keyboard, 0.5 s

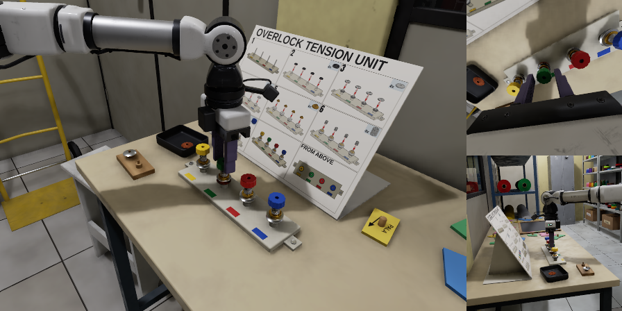R -9 341 519, 0 100 -1, 45 -1 -89, 40. Camera 417, 1 54 84, 100 -3 0

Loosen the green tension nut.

> f1 x19
